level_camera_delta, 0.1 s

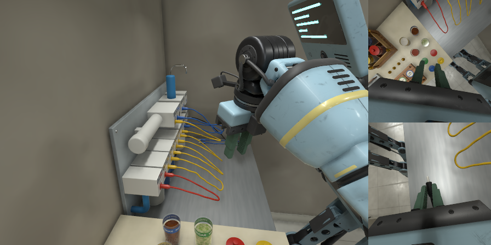R 297 569 1044, -5 84 -54, -100 1 10, 13. L 109 235 403, -11 97 23, 90 0 44, 26. Base. Camera 693, -1 38 93, 100 3 0

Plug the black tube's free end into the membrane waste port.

R485439501500530499487 L500500500 B500500500
